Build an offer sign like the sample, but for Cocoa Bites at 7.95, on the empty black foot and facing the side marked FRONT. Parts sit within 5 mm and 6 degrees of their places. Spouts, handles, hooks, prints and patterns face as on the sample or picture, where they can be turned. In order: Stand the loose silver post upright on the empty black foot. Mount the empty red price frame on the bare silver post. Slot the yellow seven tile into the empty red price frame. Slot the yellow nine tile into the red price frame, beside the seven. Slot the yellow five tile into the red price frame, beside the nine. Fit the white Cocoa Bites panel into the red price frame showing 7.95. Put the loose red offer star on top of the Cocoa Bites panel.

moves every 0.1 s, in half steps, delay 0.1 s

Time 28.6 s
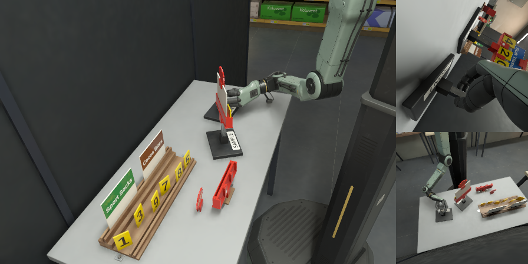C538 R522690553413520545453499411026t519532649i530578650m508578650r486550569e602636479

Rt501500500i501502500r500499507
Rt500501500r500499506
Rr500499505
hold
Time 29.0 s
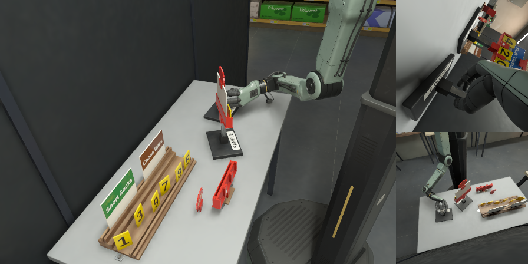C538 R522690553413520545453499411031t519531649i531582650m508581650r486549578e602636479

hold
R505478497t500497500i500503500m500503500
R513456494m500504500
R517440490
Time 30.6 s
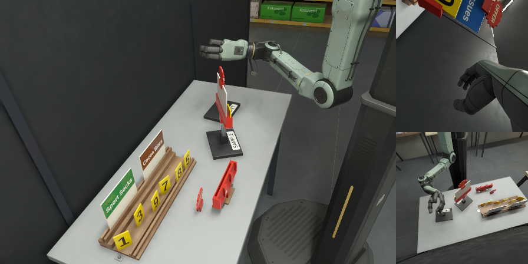C538 R503629555420506560442464426038t519528649i531584650m508585650r486549579e605636467

R442412508485514525500
R442412503485516525500
R439412498483516526500
R441418493481518525500
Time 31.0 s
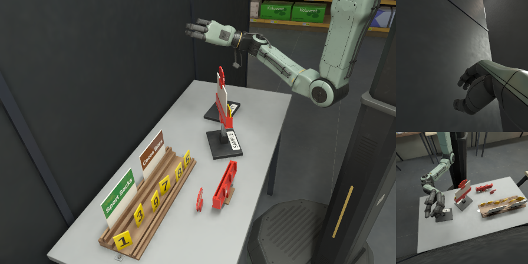C538 R491609556427499568443446438038t519528649i531584650m508585650r486549579e603636470

R444426485480520523500
R449438473480518518500
R455452462478518515500
R464472448475516512500
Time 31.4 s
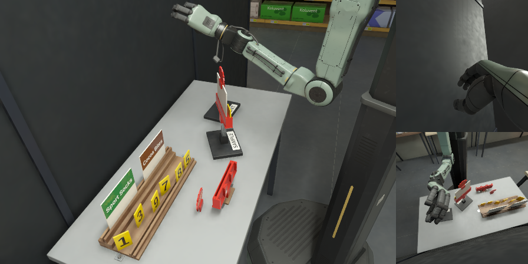C538 R479594553437501578445428457038t519528649i531584650m508585650r486549579e599636473

R472488438473514508500
R482506426472514502500
R491526416471510494500
R500540411471506490500
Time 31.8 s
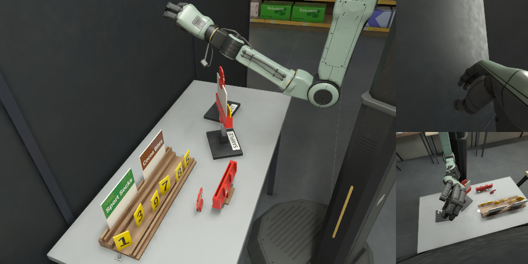C538 R474594538447516583445419480038t519528649i531584650m508585650r486549579e599636471

R506548415472504489500
R511554417472502487500
R515558420473500484500
R517560421474500483500
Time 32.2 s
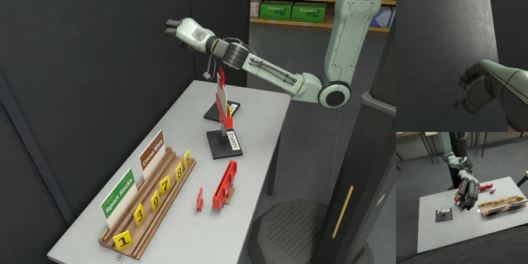C538 R476606518451539578437422499038t519528649i531584650m508585650r486549579e605636468

R518560422474500483500
R521560423474500483500
R521560423474498483500
R521558423473498482500
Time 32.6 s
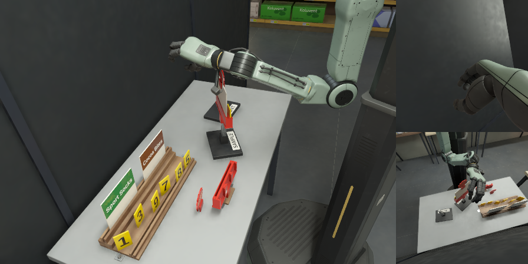C538 R481621500457559569428432513038t519528649i531584650m508585650r486549579e609636469

R524558424473500482500
R523558423474500483500
R523558423474500483500
R525558422474500483500
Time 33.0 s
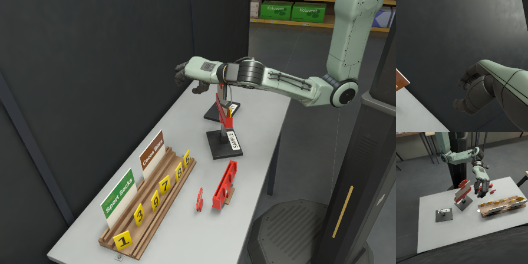C538 R487635482465576556420445524038t519528649i531584650m508585650r486549579e610636470

R525558422474500483500
R525556423475500485500
R525556423473500486500
R525556423473500486500
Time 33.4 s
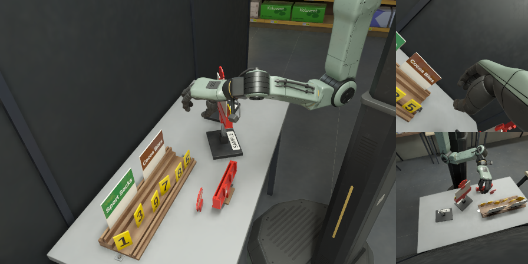C538 R493648464475588541415460533038t519528649i531584650m508585650r486549579e609636471

R527558423475498485500
R530558424475496485500
R532558427475498485500
R535560430473498486500
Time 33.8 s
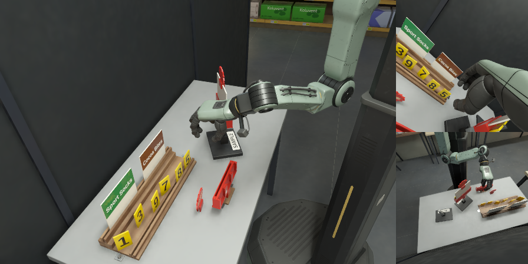C538 R501662446484596523411476538038t519528649i531584650m508585650r486549579e608636471

R533556435476498487500
R521534461485498492500
R505510487
hold
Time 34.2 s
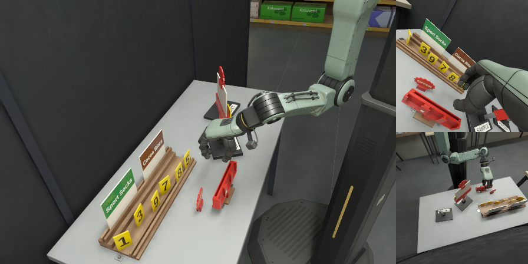C538 R507671435491599511409488539038t519528649i531584650m508585650r486549579e608636472

hold
hold
hold
R516528477491500495500
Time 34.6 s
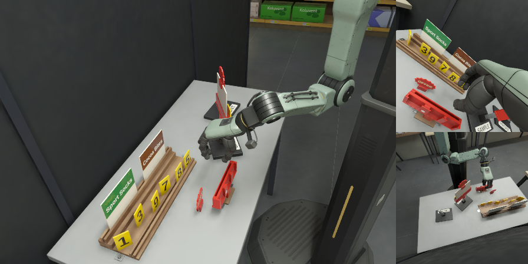C538 R507671435492599510409488539038t519528649i531584650m508585650r486549579e608636472

R529556459484500490500
R525560468489498492500
R513550485494498496500
R506530495
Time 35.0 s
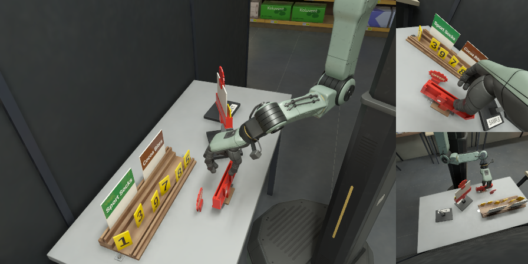C538 R512682428497600503408496539038t519528649i531585650m508585650r486549579e609636472

hold
hold
hold
R500514500t500502500i500499500m500498500
R500530500t500506500i500496500m500495500
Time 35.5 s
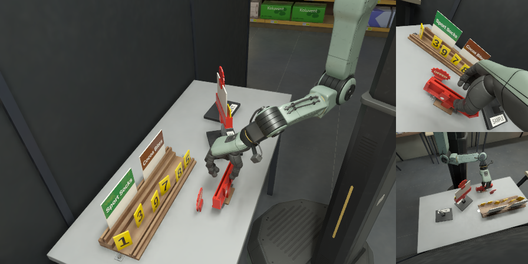C538 R512684427497600501408496539038t519528649i531585650m508585650r486549579e610636473

R500534500
R500530500i500496500m500495500
R500518500t500504500i500496500m500495500
Ri500496500m500495500
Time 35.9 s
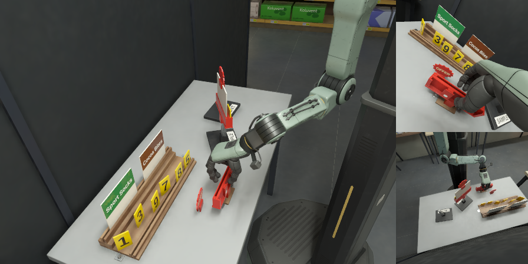C538 R512691427497600501408497539028t519533649i531581650m508580650r486549579e610636473

Rt500504500i500496500m500495500
Rt500504500i500496500m500495500
Rt500504500i500496500m500495500
Rt500499500i500496500m500495500
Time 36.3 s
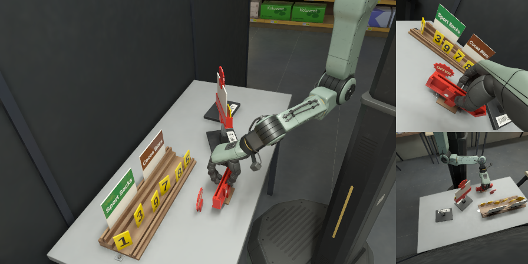C538 R512692427497600501408496539019t519537649i531576650m508574650r486549579e610636473

Ri500496500m500495500
Ri500495500m499500500
Ri500495500m500501500
Ri500495500
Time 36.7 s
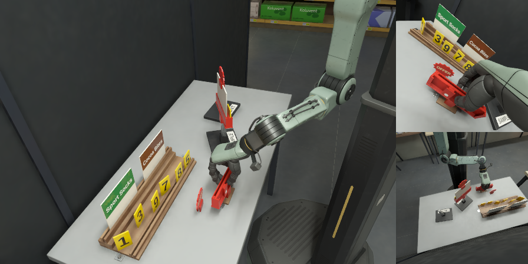C538 R512692427497600501408496539015t519536649i531571650m508569650r486549579e610636473

Rt501511497i499496498m500494497r500500499
Rt502522493i498492496m499488495r500500496
Rt503530489i497488494m499485493
Rt503528490i497487495m499487494r500500496
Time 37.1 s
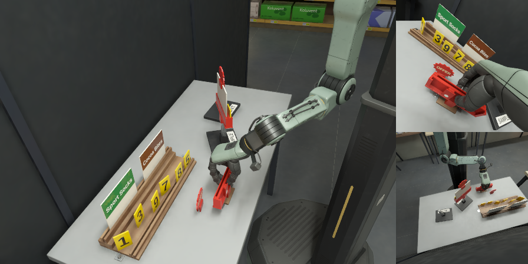C538 R512692427497600501408497539012t519538648i531569650m508569649r486549578e610636473

Rr500500497
Rr500500497
Rr500501497
R500496500
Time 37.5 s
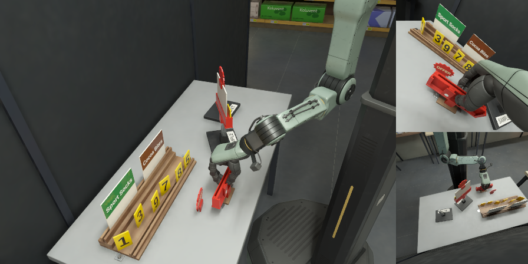C538 R512692427497600501408496539010t520539648i530569650m508568649r486549573e610636473

R500478500r500501497
R499458503
R490444511499502498500m499487494r500501497
R479438526
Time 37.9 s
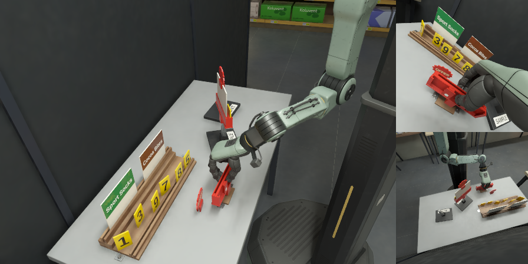C538 R512687428497600501408496539010t520539648i530569650m508568649r486550570e610636473

R463446547501500497500
R450458566502500495500t502526490r500501499
R447462579502502495500
R449462584501502497500
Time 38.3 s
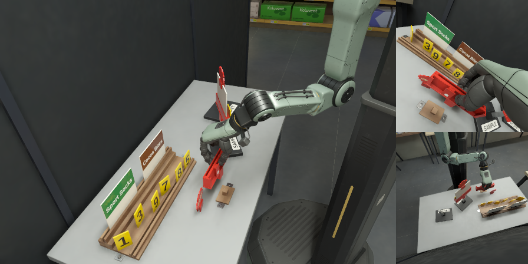C538 R504676437500600501408499540010t520539648i530569650m508568649r486551568e607636470

R455462586501502497500
R457460587
R461462590501502497500
R466462592
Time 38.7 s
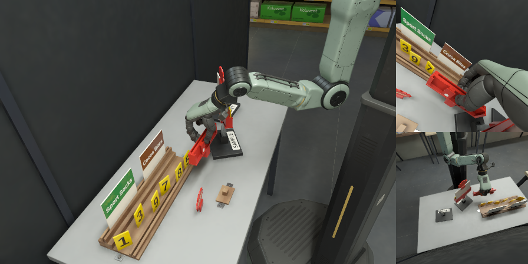C538 R494667457502600501409502541010t520539648i530569650m508568649r486552567e601636468

R469462593501502497500
R474466594499504498500
R480468596
R485470598500502500500
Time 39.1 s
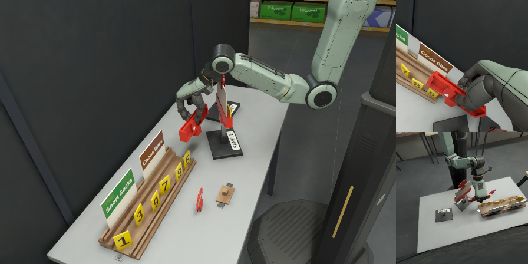C538 R487659478505600500409504542010t520539648i530569650m508568649r486552567e592636469

R492472599498502501500
R497474601
R506478601500500504500
R514480600499500507500
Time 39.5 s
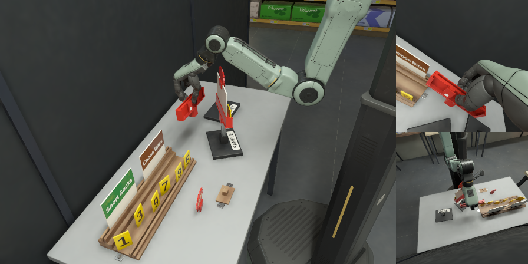C538 R485653500504600498410505543010t520539648i530569650m508568649r486552567e585635473

R527482598497502508500
R535484596498502510500
R545488594501502511500t501526490i498488495
R554490589500502509500
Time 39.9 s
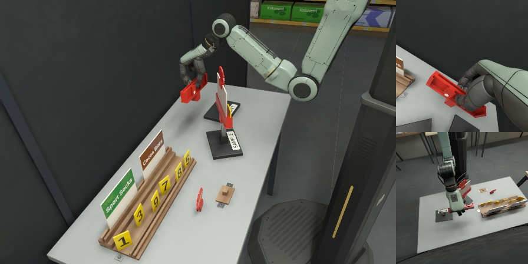C538 R490650522498600496410500543010t520539648i530569650m508568649r486552567e586634479

R564490582498502510500
R570490577499502512500
R575492573501502511500
R578492567501502511500
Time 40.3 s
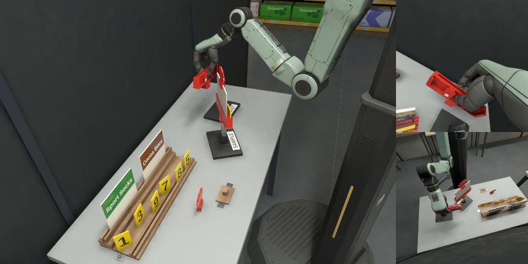C538 R503648541489599494411493544010t519539648i530569649m508568649r486552567e591635481

R580496559501502511500
R574506553503502510500
R552522535501502506500
R525534515501502502500
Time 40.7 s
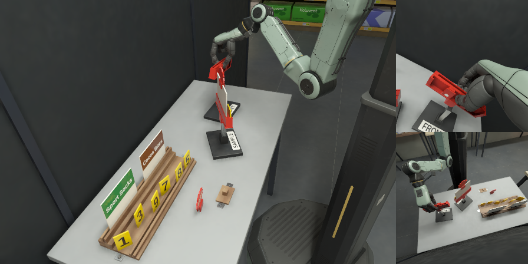C538 R520647555480598495412484545010t519539648i530569649m508568649r486552567e597635481

R506528504
hold
R500498500500500500500
hold
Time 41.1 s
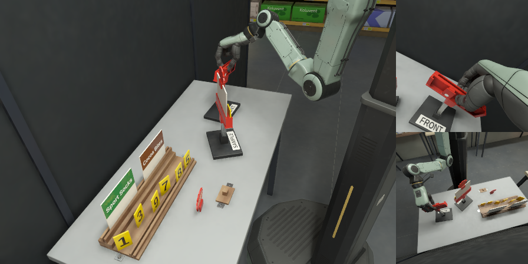C538 R524653557479598496413483546010t519539648i530569649m508568649r486552567e599636479

R500498500t501526491i499488496m499486493
hold
R499504498
R499508498502502499500
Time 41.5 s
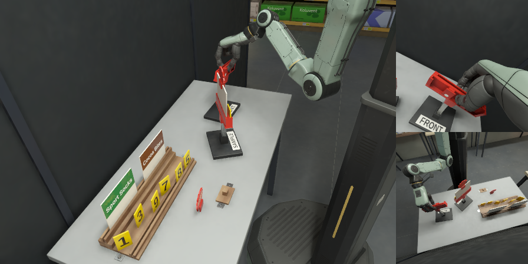C538 R524652557479598496413483546010t519539648i531568650m509568649r486552567e599636479

R499508498t501527490i497490496
R497506499
R495504498
R491500495
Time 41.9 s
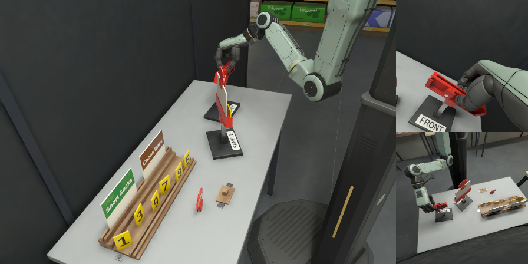C538 R523654557479598497413483547010t519539648i531568650m509568649r486552567e600636478

R489498496499500498500
R489500496501500493500
R488502497505500487500
R488502497506500484500
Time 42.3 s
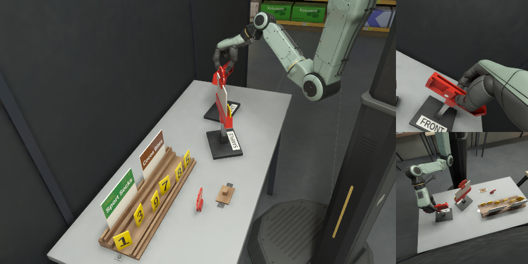C538 R521655556482598497413485547010t519539648i530568650m509568649r486552567e599636478

R489506496507500481500
R491508495507500481500
R494508496503500488500
R497508499
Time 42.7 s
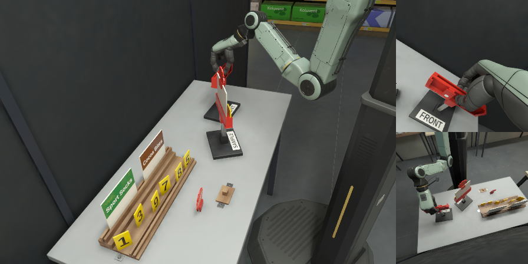C538 R519656555495600501411495546010t519539648i530568650m509568649r486552567e596635480

R500510500
R500510500
R500510500
R500510500
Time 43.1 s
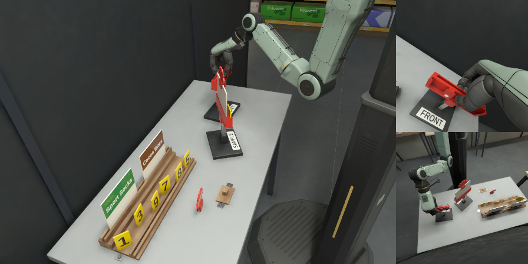C538 R519659555497600502411497546010t519539648i530568650m509568649r486552567e596635480

R500510500t502527490m498485493
R500508500
R502508499
R502510499
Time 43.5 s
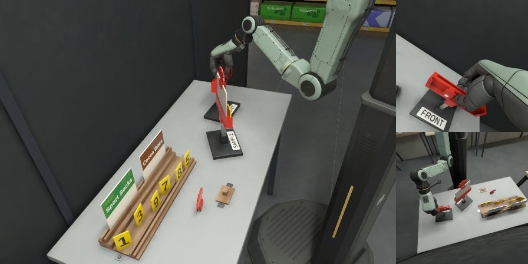C538 R519661555497600502411497546010t519539648i530568650m509568649r486552567e596635480

R500508500
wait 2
Rt501519494i499493498m498489495
Rt500506499i500498500m499497499
R500500500t500499500i500501500m501500500
Rm501501500
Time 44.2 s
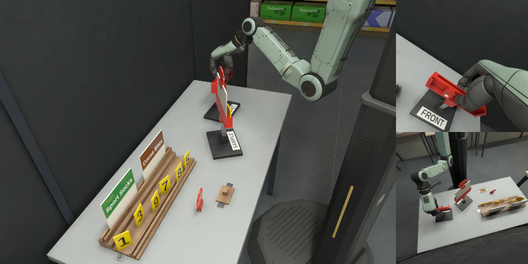C538 R519662555497600502411497546011t519538648i531569650m509569650r486552567e597636479

hold
R500496500t500500499i500501500m500501500
R500480500t500497500i500504500m500503500
R496460497t500494500i500509500m500510500r500498504
